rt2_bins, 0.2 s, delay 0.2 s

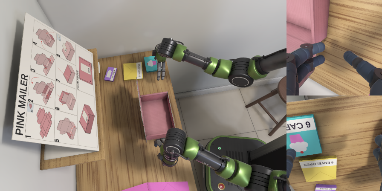R 641 -401 913, 12 13 -98, -24 97 10, 126, tips 0 -73 145, 12 72 146, -12 72 147. L 601 59 949, 31 -34 -89, -25 87 -42, 30, tips 0 24 145, 12 -23 147, -12 -23 146. Base. Camera 603 267 1966, 9 -42 -90, -99 -10 -5

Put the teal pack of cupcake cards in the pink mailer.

0 132 119 127 125 126 128 0 128 128 128 128 128 128 128 128 128 128 128 128 128 128 128 194 128 128 128 128 128 128 128 128 128 128 128 128
